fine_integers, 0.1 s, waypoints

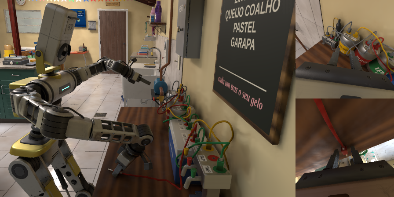R 431 -251 20, -48 17 -86, -33 -94 0, 38. L 474 328 254, 77 42 -48, 49 -87 1, 32. Base. Camera 619 -1019 553, -10 95 -28, 99 11 2
43070,-25101,1986,-29003,4878,8014,3764,47431,32799,25361,-24222,-6405,-14454,3165,0,0,0

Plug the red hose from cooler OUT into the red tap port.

43079,-25026,1668,-28980,4988,7935,3764,47416,32812,25365,-24306,-6262,-14549,3165,-2,-5,2
